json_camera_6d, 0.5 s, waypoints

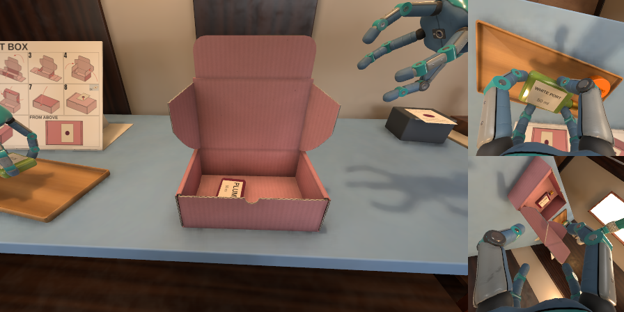R 225 -134 305, -82 48 33, -58 -71 -41, 86, tips 0 -50 123, 50 0 123, 0 49 123, -50 0 123. L -445 10 395, -1 84 54, -62 42 -67, 52, tips 0 31 124, 44 0 124, 0 -34 124, -44 0 123. Base. Head 2 31. Camera 1126, 0 -85 -52
{"right": {"position": [0.225, -0.134, 0.305], "rotation": [-0.040, 0.524, -0.851, -0.578, -0.707, -0.409], "gripper": 0.086, "thumb": [0.000, -0.050, 0.123], "index": [0.050, 0.000, 0.123], "middle": [0.000, 0.049, 0.123], "ring": [-0.050, 0.000, 0.123]}, "left": {"position": [-0.445, 0.010, 0.395], "rotation": [0.785, 0.342, -0.517, -0.619, 0.417, -0.665], "gripper": 0.052, "thumb": [0.000, 0.031, 0.124], "index": [0.044, 0.000, 0.124], "middle": [0.000, -0.034, 0.124], "ring": [-0.044, 0.000, 0.123]}, "base": [0.000, 0.000, 0.000], "head": [0.026, 0.549]}

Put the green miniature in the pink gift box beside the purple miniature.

{"right": {"position": [0.225, -0.134, 0.305], "rotation": [-0.040, 0.525, -0.850, -0.577, -0.707, -0.409], "gripper": 0.086, "thumb": [0.000, -0.050, 0.123], "index": [0.050, 0.000, 0.124], "middle": [0.000, 0.049, 0.123], "ring": [-0.051, 0.000, 0.123]}, "left": {"position": [-0.323, -0.079, 0.342], "rotation": [0.470, 0.475, -0.744, -0.882, 0.255, -0.395], "gripper": 0.037, "thumb": [0.000, 0.014, 0.118], "index": [0.025, 0.000, 0.121], "middle": [0.000, -0.016, 0.119], "ring": [-0.025, 0.000, 0.120]}, "base": [0.000, 0.000, 0.000], "head": [0.029, 0.547]}
